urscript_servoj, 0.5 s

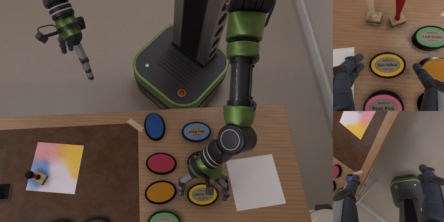R joints -17 4 90 45 -64 103, 537 2 160, 24 16 -96, -15 -97 -20, 126, tips 0 -75 146, 12 74 147, -12 74 147. L joints 38 18 50 50 -51 53, 565 533 41, 35 37 -86, 64 -76 -6, 109, tips 0 64 145, 12 -62 147, -12 -62 147. Torso joints 762. Camera 678 488 860, -27 -24 -93, -67 75 0
servoj([-0.2907, 0.0697, 1.5754, 0.7846, -1.1207, 1.7953]) # right
rq_move(0) # right
set_thumb([0.000, -0.075, 0.146]) # right
set_index([0.012, 0.074, 0.147]) # right
set_middle([-0.012, 0.074, 0.147]) # right
servoj([0.6701, 0.3189, 0.8736, 0.8714, -0.8832, 0.9168]) # left
rq_move(35) # left
set_thumb([0.000, 0.064, 0.145]) # left
set_index([0.012, -0.062, 0.147]) # left
set_middle([-0.012, -0.062, 0.147]) # left
set_torso([0.762])

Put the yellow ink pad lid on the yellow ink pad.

servoj([0.6699, 0.3716, 0.7182, 0.9415, -0.8189, 0.8091]) # left
rq_move(34) # left
set_index([0.012, -0.063, 0.147]) # left
set_middle([-0.012, -0.063, 0.147]) # left
